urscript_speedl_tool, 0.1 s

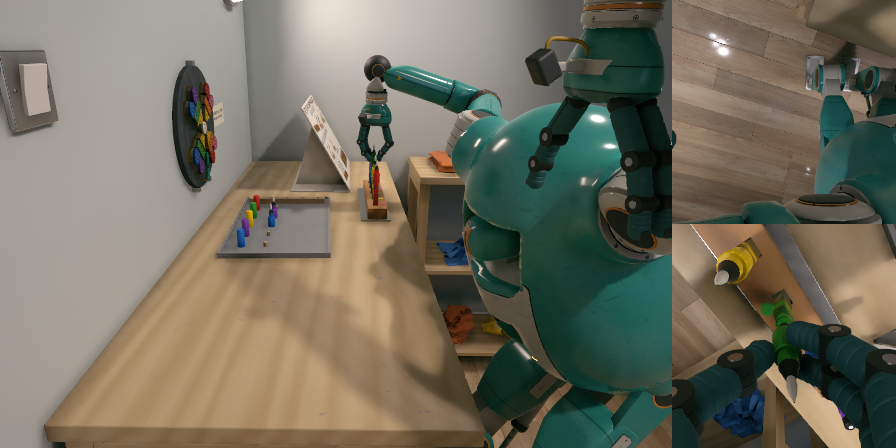R 110 292 1338, 0 100 6, -86 -3 50, 7, tips 0 -13 145, 12 9 147, -12 12 147. L 238 132 433, 0 100 0, -25 0 97, 126, tips 0 75 145, 12 -74 147, -12 -74 147. Base. Camera 441, 0 35 94, 100 0 0

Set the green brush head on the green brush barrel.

speedl(in_tool([0.001, 0.000, 0.025, 0.00, 0.00, 0.00]), a=5) # right
rq_move(255) # right
set_thumb([0.000, 0.000, 0.000]) # right
set_index([0.000, 0.000, 0.000]) # right
set_middle([0.000, 0.000, 0.000]) # right
speedl(in_tool([0.000, 0.000, 0.000, 0.00, 0.00, 0.00]), a=5) # left
rq_move(0) # left
set_thumb([0.000, 0.000, 0.000]) # left
set_index([0.000, 0.000, 0.000]) # left
set_middle([0.000, 0.000, 0.000]) # left
set_base([0.000, 0.000, 0.00])
